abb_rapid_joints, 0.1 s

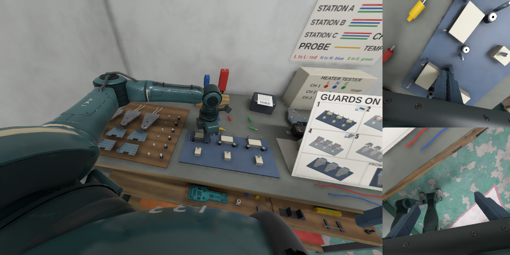R joints 66 77 -59 127 90 -99 48, 346 -319 110, 0 0 -100, 0 -100 0, 110. L joints 85 41 -93 101 85 -85 12, 463 168 36, 1 0 -100, -75 -66 0, 4. Torso joints 371. Base. Head 29 43. Camera 101 41 455, 64 36 -68, 49 -87 0
T_ROB_R: MoveAbsJ [66.2,77.0,-59.5,126.6,90.1,-98.9,48.3], vmax, fine, tool0;
T_ROB_R: g_MoveTo 110.0;
T_ROB_L: MoveAbsJ [84.7,41.0,-92.6,100.8,84.6,-84.6,11.8], vmax, fine, tool0;
T_ROB_L: g_MoveTo 3.6;
Set_torso [371.3];
Set_base [0.0,0.0,0.0];
Set_head [29.4,43.0];

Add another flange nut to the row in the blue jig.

T_ROB_L: MoveAbsJ [85.2,41.1,-92.3,101.0,85.0,-85.1,11.8], vmax, fine, tool0;
T_ROB_L: g_MoveTo 6.8;
